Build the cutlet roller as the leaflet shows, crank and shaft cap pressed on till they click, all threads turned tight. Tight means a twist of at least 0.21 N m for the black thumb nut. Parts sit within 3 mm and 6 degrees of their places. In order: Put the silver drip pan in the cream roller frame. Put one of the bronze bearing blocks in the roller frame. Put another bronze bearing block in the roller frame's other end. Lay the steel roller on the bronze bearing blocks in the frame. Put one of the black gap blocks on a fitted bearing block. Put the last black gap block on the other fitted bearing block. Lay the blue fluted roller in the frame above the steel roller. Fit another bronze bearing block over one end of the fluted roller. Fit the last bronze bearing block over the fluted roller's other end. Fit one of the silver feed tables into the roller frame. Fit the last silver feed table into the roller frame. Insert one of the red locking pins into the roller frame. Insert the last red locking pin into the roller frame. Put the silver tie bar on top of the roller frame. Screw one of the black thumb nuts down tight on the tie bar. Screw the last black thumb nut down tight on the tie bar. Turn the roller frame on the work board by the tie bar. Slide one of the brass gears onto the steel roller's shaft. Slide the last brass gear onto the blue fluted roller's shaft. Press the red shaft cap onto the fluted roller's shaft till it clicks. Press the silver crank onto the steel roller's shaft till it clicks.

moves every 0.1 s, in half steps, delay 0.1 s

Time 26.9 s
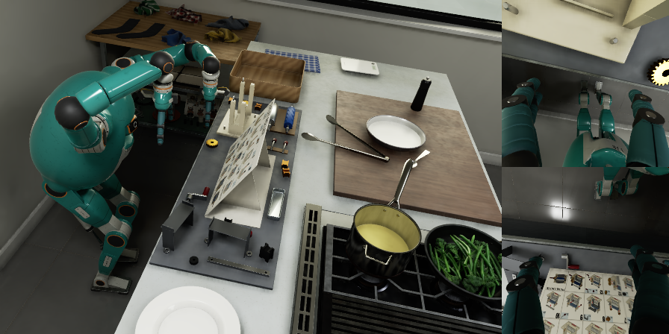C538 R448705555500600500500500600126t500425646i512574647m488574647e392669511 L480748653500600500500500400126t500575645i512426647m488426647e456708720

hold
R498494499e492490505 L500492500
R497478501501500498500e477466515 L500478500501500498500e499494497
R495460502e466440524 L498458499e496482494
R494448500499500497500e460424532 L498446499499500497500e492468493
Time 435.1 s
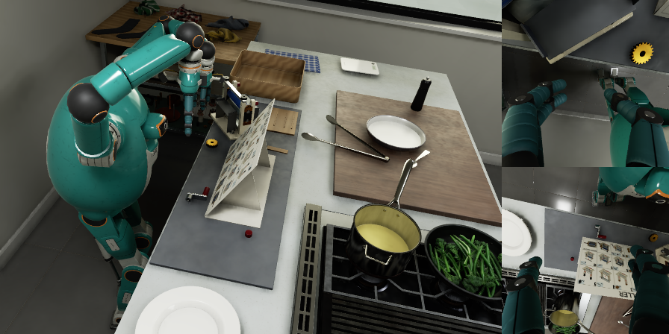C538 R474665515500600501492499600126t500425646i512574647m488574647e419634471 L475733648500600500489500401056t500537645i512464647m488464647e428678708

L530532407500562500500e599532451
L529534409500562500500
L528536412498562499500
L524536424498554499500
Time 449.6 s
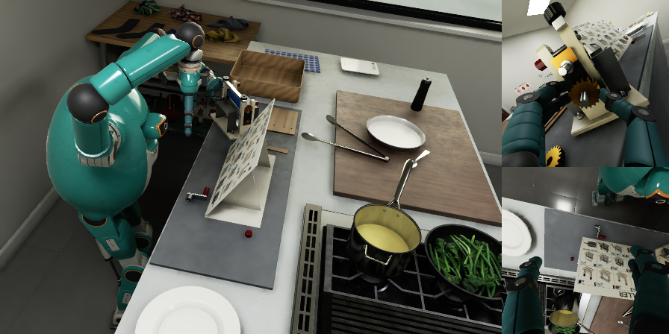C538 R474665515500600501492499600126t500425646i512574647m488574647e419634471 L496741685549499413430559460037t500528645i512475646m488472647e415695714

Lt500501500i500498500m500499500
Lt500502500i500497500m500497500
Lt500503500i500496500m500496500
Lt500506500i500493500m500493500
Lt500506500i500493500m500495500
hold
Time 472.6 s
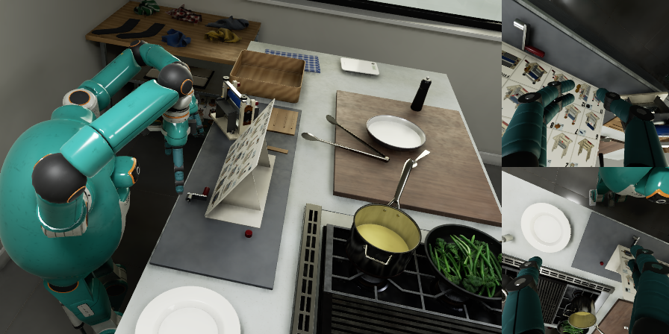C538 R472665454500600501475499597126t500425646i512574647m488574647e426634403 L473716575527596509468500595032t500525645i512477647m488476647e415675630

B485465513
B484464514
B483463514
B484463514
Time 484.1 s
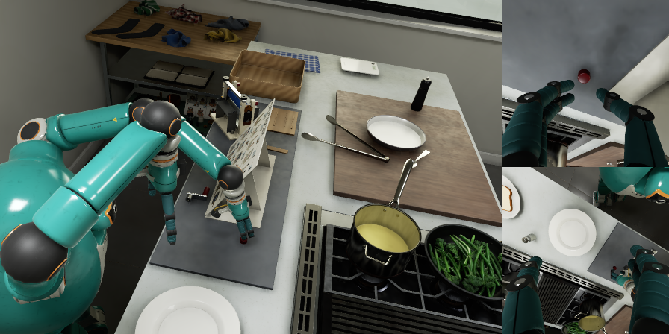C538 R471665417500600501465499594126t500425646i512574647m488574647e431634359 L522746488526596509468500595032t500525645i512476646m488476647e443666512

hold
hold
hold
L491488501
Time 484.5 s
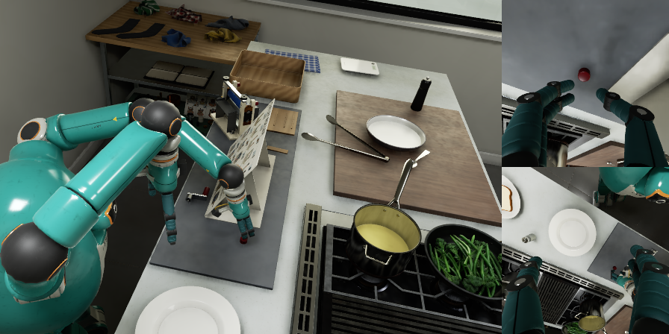C538 R471665417500600501465499594126t500425646i512574647m488574647e431634359 L522746488526596509468500595032t500525645i512476646m488476647e443666512

L482472502
L470448502
L454434504
L434428512
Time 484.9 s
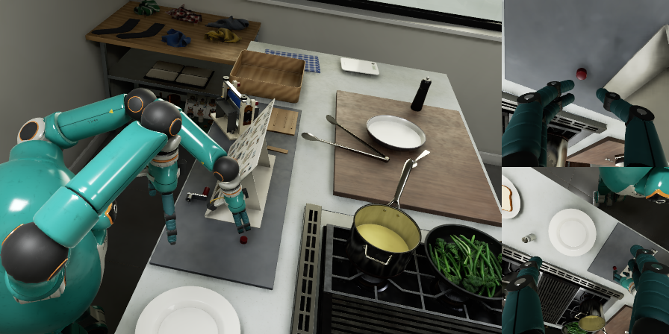C538 R471665417500600501465499594126t500425646i512574647m488574647e431634359 L517738488527596509468500595032t500525645i512476646m488476647e440659514

L419436523
L408458541
L404484558
L411502578
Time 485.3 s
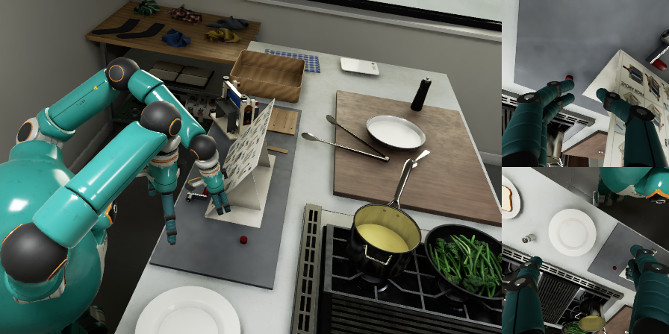C538 R471665417500600501465499594126t500425646i512574647m488574647e431634359 L499727495527596509468500595032t500525645i512476646m488476647e427641522

L423512593
L442516594
L460514585
L476510566
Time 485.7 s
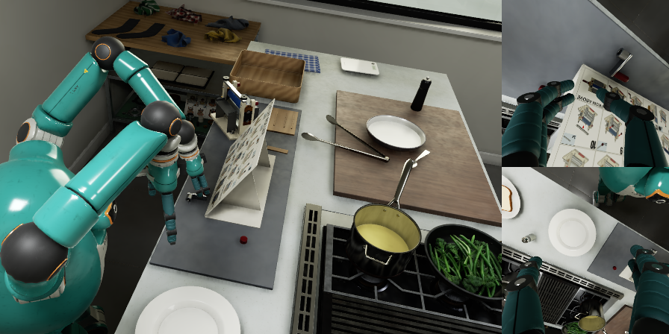C538 R471665417500600501465499594126t500425646i512574647m488574647e431634359 L484729514527596509469500595032t500525645i512476646m488476647e414634537

L486506544
L494502521
L500500506
hold
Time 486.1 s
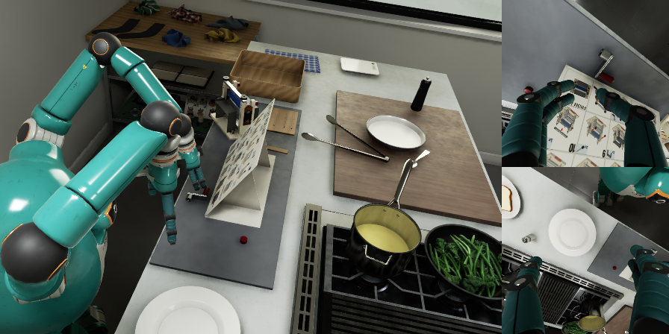C538 R471665417500600501465499594126t500425646i512574647m488574647e431634359 L481730522526596509469500595032t500525645i512476646m488476647e410634544

hold
hold
hold
B499501497
B496502487
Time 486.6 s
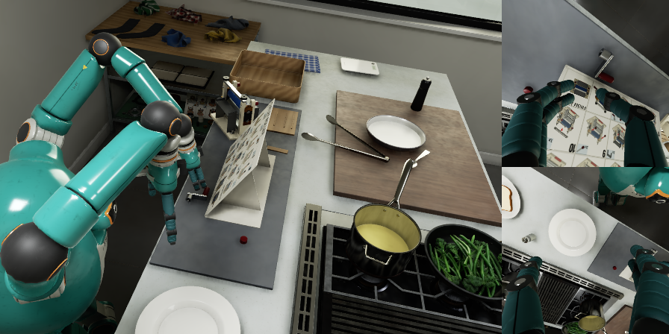C538 R471665417500600501465499594126t500425646i512574647m488574647e431634359 L481730522526596509468500595032t500525645i512476646m488476647e410634544

B492503473
B488505458
B485506447
B482508437
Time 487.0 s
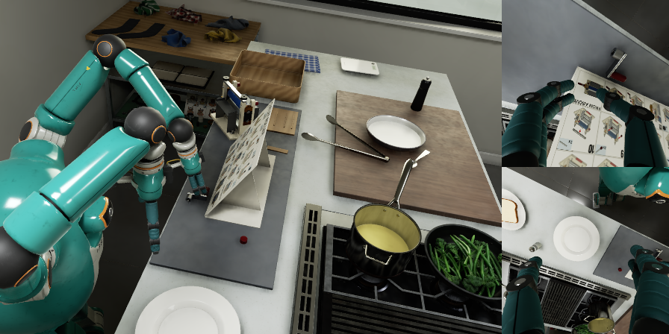C538 R463665409500600501474499596126t500425646i512574647m488574647e421634356 L483730512527596506478500597032t500525645i512476646m488476647e413634542

B480509430
B479509427
B479509427
B479509429
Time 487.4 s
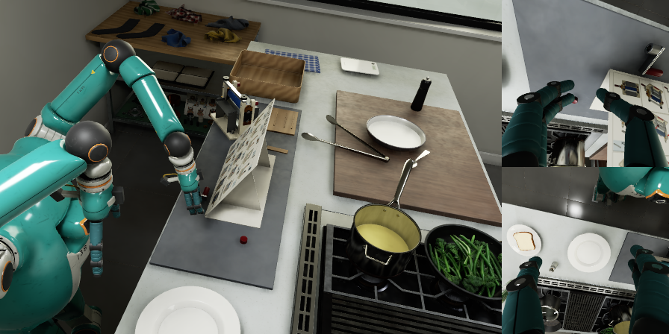C538 R442665394500600501495499600126t500425646i512574647m488574647e391634351 L484730491528596501499500600032t500525645i512476646m488476647e421634534

B481508435
B484507443
B487506454
B490504466
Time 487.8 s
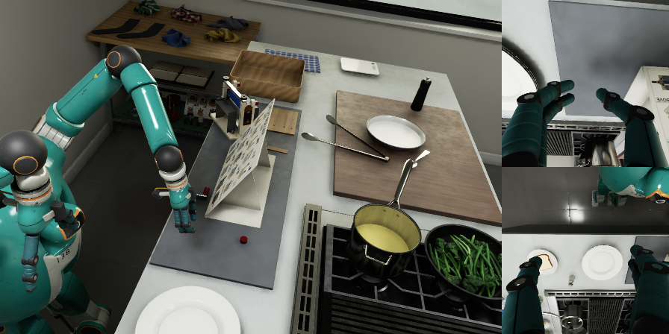C538 R421665384501600501513499599126t500425646i512574647m488574647e362634352 L480730472527596495517500598032t500525645i512476646m488476647e428634526

B494502481
hold
hold
hold
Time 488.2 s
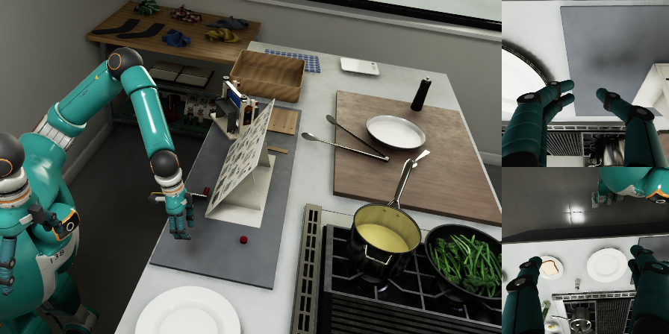C538 R416665383501600501518499598126t500425646i512574647m488574647e352634354 L479730467527596494522500598032t500525645i512476646m488476647e429634523

hold
hold
hold
hold
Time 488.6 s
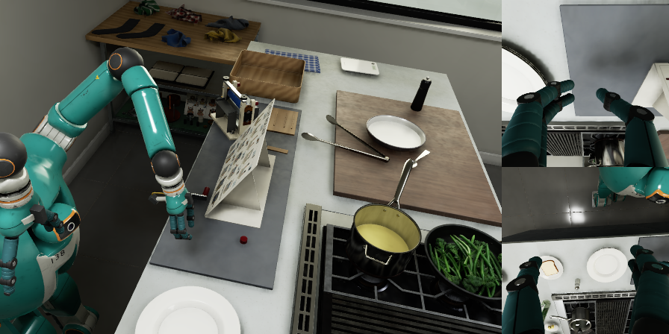C538 R416665383501600501518499598126t500425646i512574647m488574647e352634354 L479730467527596494522500598032t500525645i512476646m488476647e429634523

hold
L513504505499496502500
L526510512499490504500
L547518522498484510500
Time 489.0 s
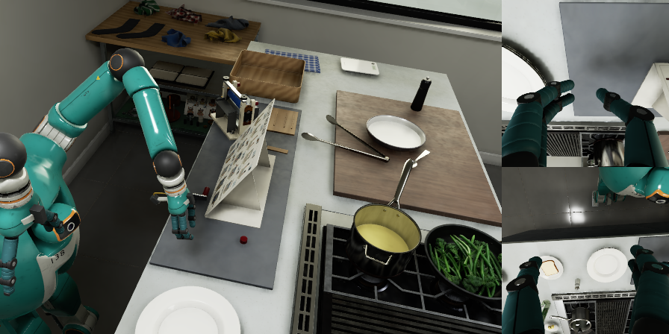C538 R416665383501600501518499598126t500425646i512574647m488574647e352634354 L481731468526596494520501598032t500525645i512476646m488476647e430635523

L568526529499478515500
L586534538498470516500
L597536542498466516500e558580504
L601538544500466517500e561592497
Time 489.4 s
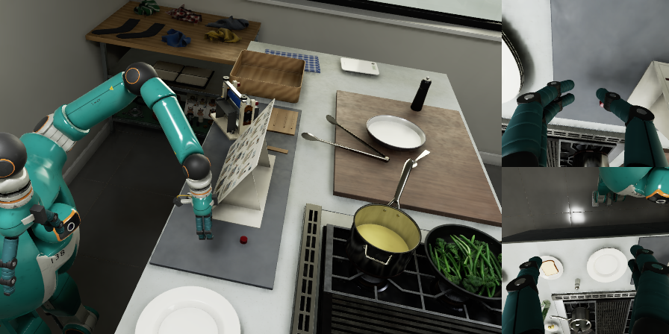C538 R416665383501600501518499598126t500425646i512574647m488574647e352634354 L496737475516599497501503600032t500525645i512476646m488476647e438644524

L599538543500466517500e557598485
L590536540501468515500e550600474
L579526535500472511500
L555520525502480507500
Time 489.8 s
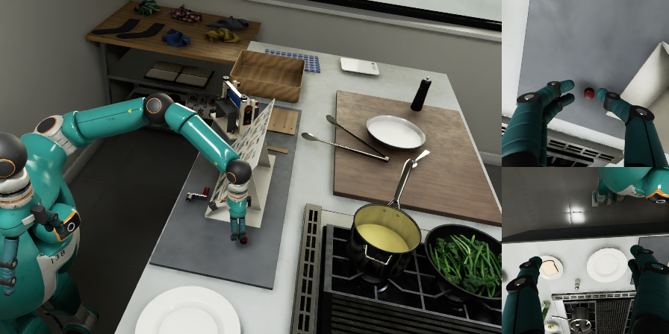C538 R416665383501600501518499598126t500425646i512574647m488574647e352635354 L516744484503600499477501597032t500525645i512476646m488476647e451666521

L535514515500488504500
L519504507
L508502503500498500500
hold
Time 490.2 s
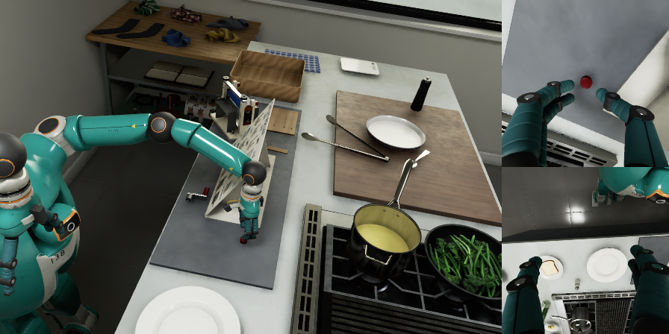C538 R416665383501600501518499598126t500425646i512574647m488574647e352634354 L523747487500600499469500595032t500525645i512476646m488476647e454677515

hold
L502498501
hold
hold
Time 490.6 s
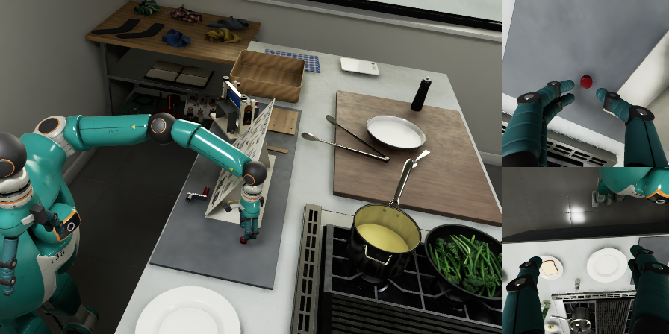C538 R416665383501600501518499598126t500425646i512574647m488574647e352634354 L523747487500600500469500595032t500525645i512476646m488476647e454678514

hold
L500504500500496500500
L500510500500494500500
L499518502501490498500
L501522503503484499500
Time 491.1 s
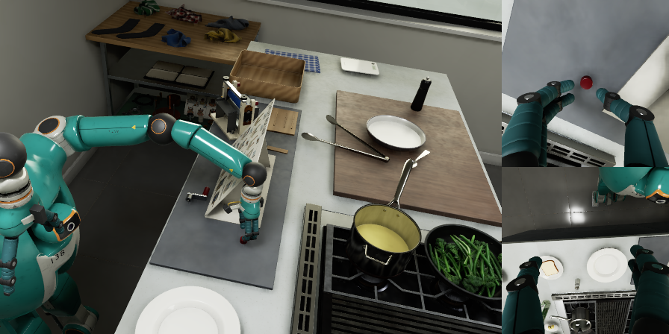C538 R416665383501600501518499598126t500425646i512574647m488574647e352634354 L523748487500600500466500594032t500525645i512476646m488476647e454678514

L500526504502482501500
L499530502500482500500
L499528502500482500500
L499524502500484500500
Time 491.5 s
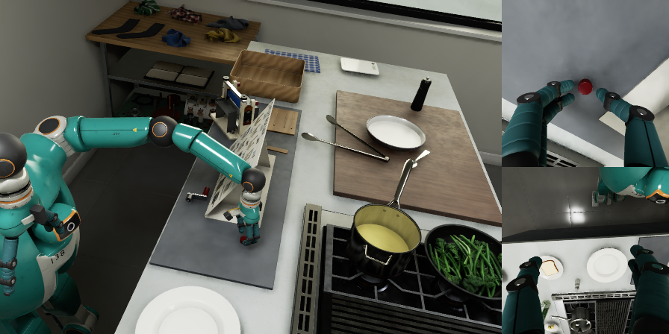C538 R416665383500600501518499598126t500425646i512574647m488574647e352634354 L523754488500600501454500589032t500525645i512476646m488476647e455680514

L499518502500488500500
L499512502500492500500
L500506500
hold
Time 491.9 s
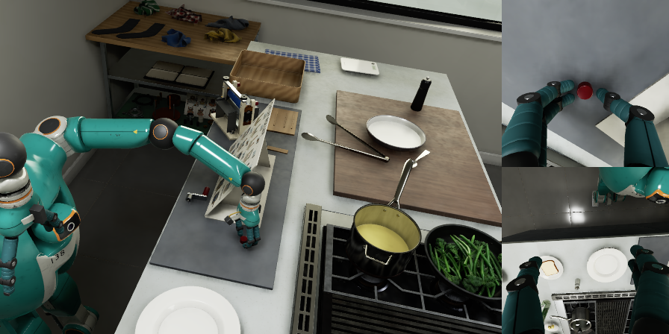C538 R416665383501600501518499598126t500425646i512574647m488574647e352634354 L523757488500600500447500585032t500525645i512476646m488476647e455682514

L499506502500500500500
Lm500499500
L499504502
hold
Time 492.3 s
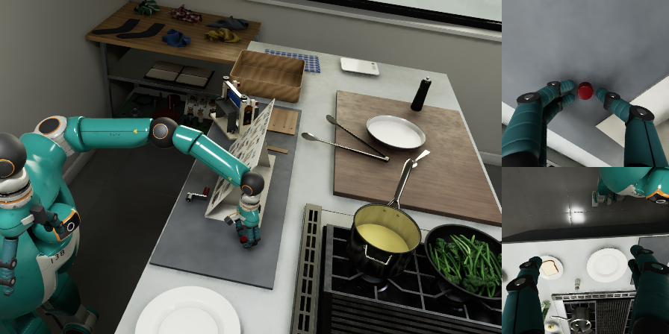C538 R416665383500600501518499598126t500425646i512574647m488574647e352634354 L523757488501600500446500584032t500525645i512476646m488477646e455682514

Li500500501
hold
L497502503m500498501
hold
L495504502m500499500
Lm500501500
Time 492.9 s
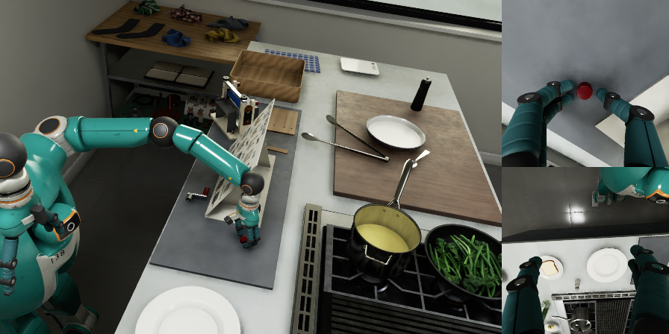C538 R416665383500600501518499598126t500425646i512574647m488574647e352634354 L523757488501600500446500584032t500525645i512475647m488476647e455681515

Li500501500m500501500
hold
Li500502500
Lt500497500i500505500m500504500
Lt500491500i500511500m500505500
Lt500496500i500506500m500505500
Lt500496501i500506500m500505500
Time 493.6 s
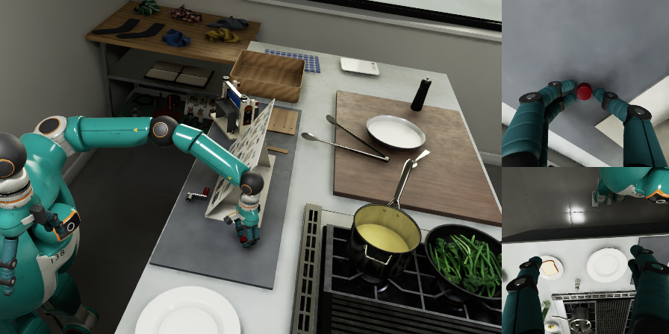C538 R416665383501600501518499598126t500425646i512574647m488574647e352634354 L522757488501600500446501584024t500520645i512478647m488480647e455681515

Lt500496500i500506499m500505500
Lt500494498i500507498m500504498
Lt500485494i500515495m500511496
Lt500478489i500519493m500518492
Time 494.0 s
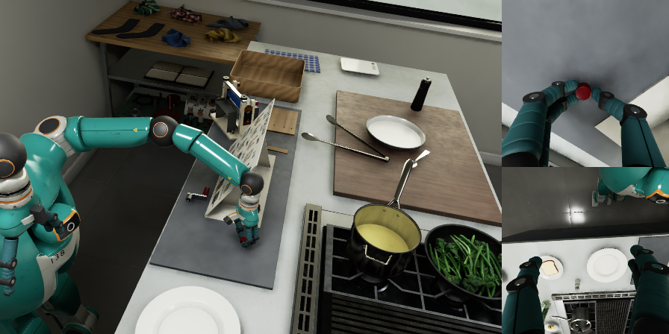C538 R416665383500600501518499598126t500425646i512574647m488574647e352634354 L522757488500600500446500584017t500516645i512482646m488484646e455681515

L499500502
L499496502
L499486502t500482491m500515494
L500466500
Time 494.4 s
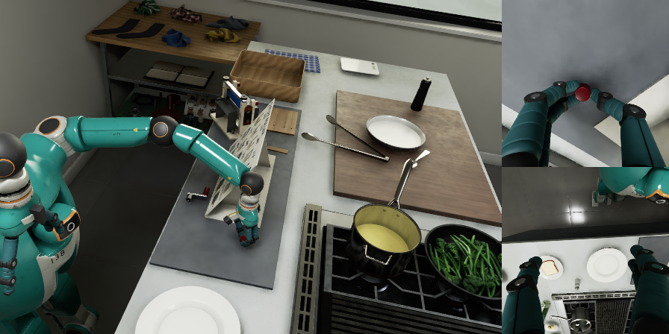C538 R416665383501600501518499598126t500425646i512574647m488574647e352634354 L522757488500600500447500584012t500514644i512484646m488485645e455681515

L500446500t500482492i500516494
L500424500t500483492
L502404501
L502390501496496500500i500515494
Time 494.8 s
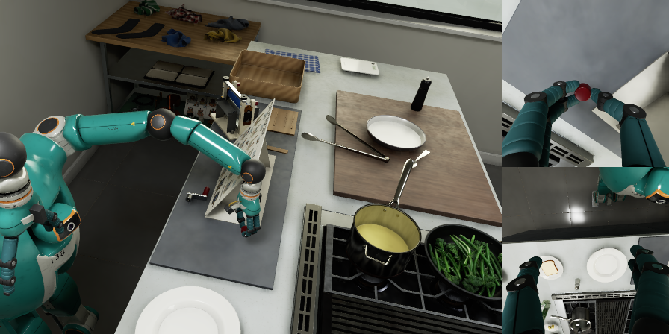C538 R416665383501600501518499598126t500425646i512574647m488574647e352634354 L522743488500600500447500585012t500514644i512484646m488486645e454675516

L500386500489490500500
L499388502479484499500
L501392503471478498500
L500398504465472498500
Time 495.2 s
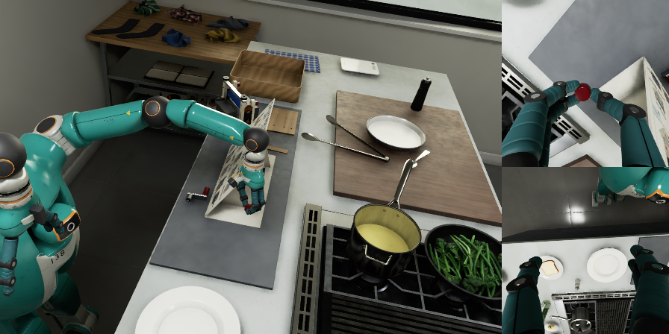C538 R416665383501600501518499598126t500425646i512574647m488574647e352634354 L522718488502599489439510579012t500514644i512484646m488486645e451666517

L500404504460470500500
L498408506459470502500
L496414511459470502500
L488428526458470504500
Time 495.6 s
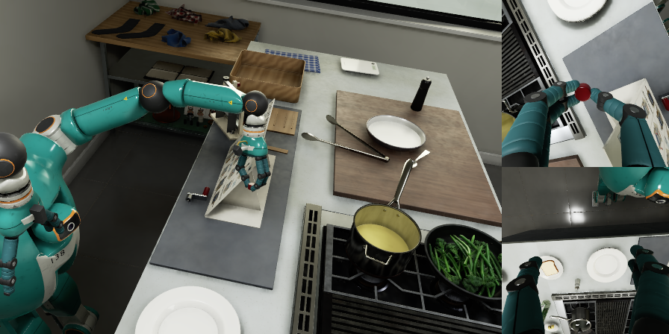C538 R416665383500600501518499598126t500425646i512574647m488574647e352634354 L522697489507592461424530558012t500514644i512484646m488486645e447659527

L480446542455472507500
L471468562454474509500e452492612
L465486579455476511500e443508620
L459498587454478515500e440526616
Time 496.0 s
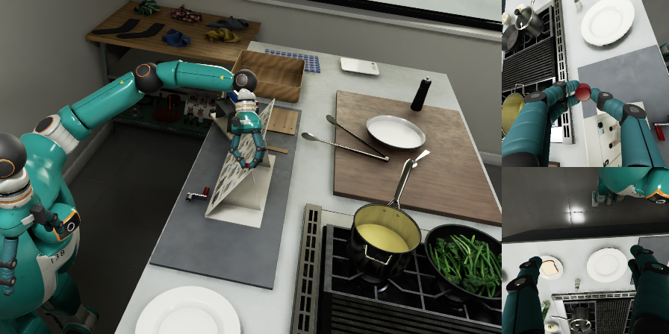C538 R416665383501600501518499598126t500425646i512574647m488574647e352634354 L517687499514575436413540529012t500514644i512484646m488486645e439656547

L457504588453480517500
L456502590453480517500
L454504590455482518500
L456504590454486519500
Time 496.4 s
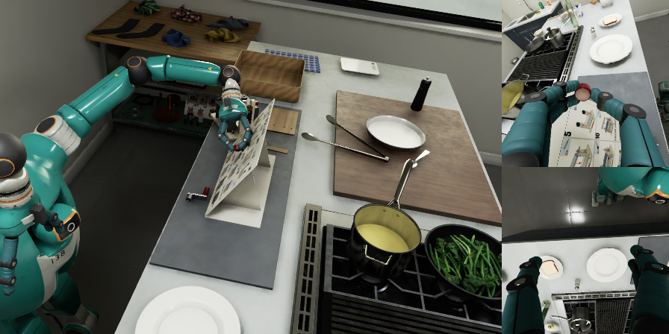C538 R416665383501600501518499598126t500425646i512574647m488574647e352635354 L508687518518551416406534501012t500514644i512484646m488486645e425662571

L456504590454488521500
L456506590454490521500
L457506587454492521500t500484493m500514495
L463504578458494521500
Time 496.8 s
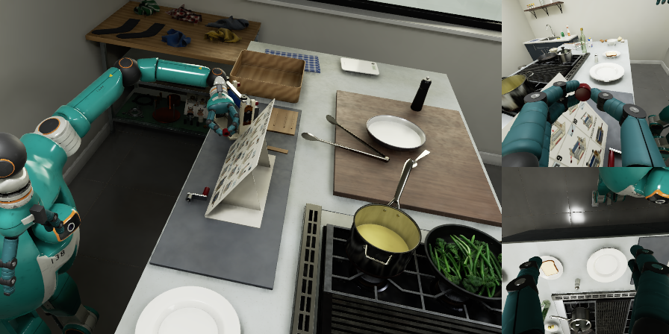C538 R416665383501600501518499598126t500425646i512574647m488574647e352635354 L498687537520523405403517484012t500514644i512484646m488486645e414671583

L468504565464496517500
L477502545474498512500
L485502529485500507500
L493500514492500504500t500484493i500514495m500513495
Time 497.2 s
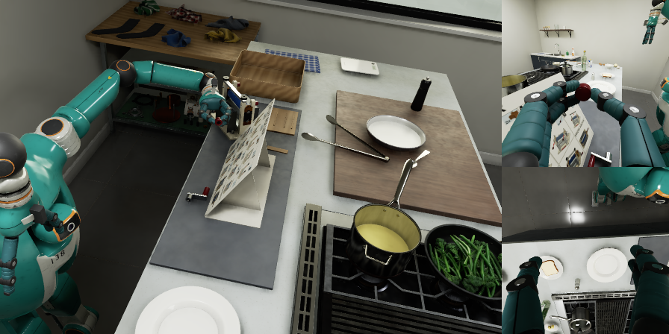C538 R416665383501600501518499598126t500425646i512574647m488574647e352635354 L492687550521502402402502479012t500514644i512484646m488486646e408675587

Lt500485493
Lm500512495
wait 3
L501502498
L499502497
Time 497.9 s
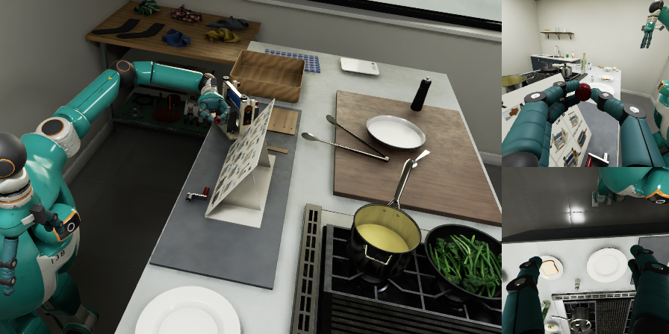C538 R416665383501600501518499598126t500425646i512574647m488574647e352635354 L491687551521500402402500479012t500514644i512484646m488486646e408675588

hold
hold
hold
B500501500
B501504502
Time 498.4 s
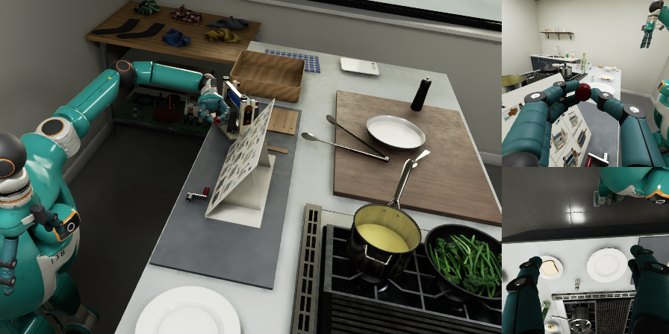C538 R416665383501600501518499598126t500425646i512574647m488574647e352635354 L491687550521500402402500479012t500514644i512484646m488486646e408675588

B503509503
B504515504
B505520506
B506524508
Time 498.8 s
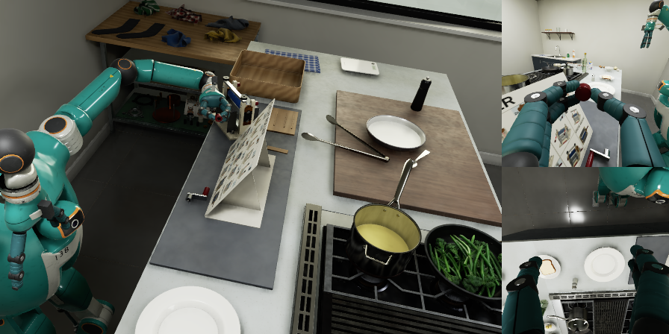C538 R419665387501600501517499599126t500425646i512574647m488574647e354635357 L492687556522501403403500478012t500514644i512484646m488486646e409675591

B506527508
B507530509
B508533510
B509535511
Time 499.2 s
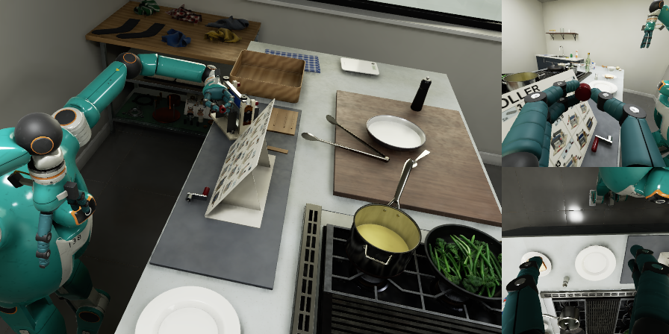C538 R426665400501600501515499599126t500425646i512574647m488574647e362635368 L494687571525500403403501475012t500514644i512484646m488486646e410675603

B509537511
B509538512
B509537512
B509536511
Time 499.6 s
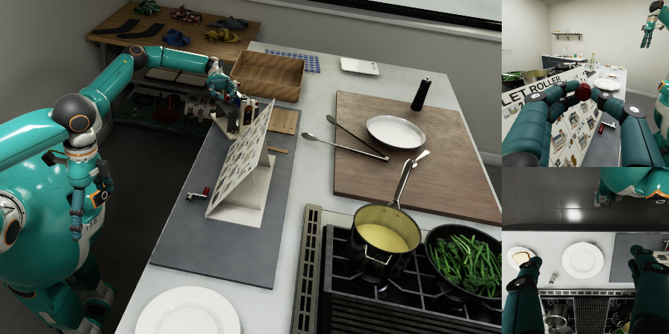C538 R434665418500600501511499599126t500425646i512574647m488574647e371635383 L497687591528500404404500472012t500514644i512484646m488486646e411675620

B508535510
B508533510
B507530510
B506527509
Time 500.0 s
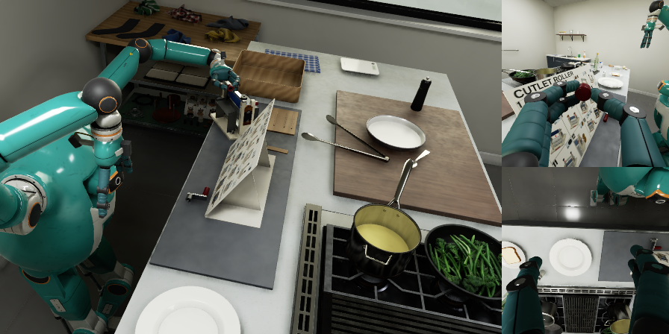C538 R442665435500600501508499600126t500425646i512574647m488574647e380635398 L499687609531500405405500469012t500514644i512484646m488486646e413675636

B506523507
B505519505
B503514504
B502510503
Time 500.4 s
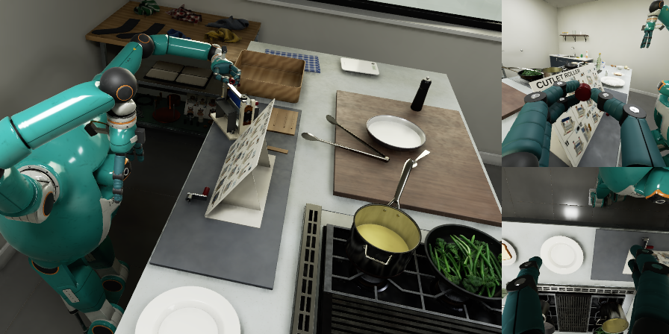C538 R446665446500600501506499600126t500425646i512574647m488574647e386635408 L500687621533500406406500467012t500514644i512484646m488486646e413675647

hold
B501503501
B502505502
B504510504
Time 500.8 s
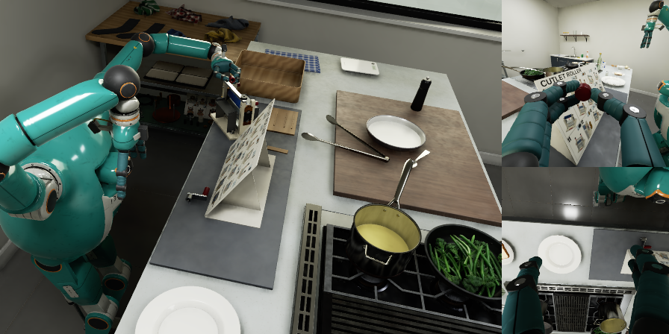C538 R447665448500600501505499600126t500425646i512574647m488574647e387635411 L500687624534500406406501466012t500514644i512484646m488486646e413675650

B506516505
B508521506
B510525508
B511529509
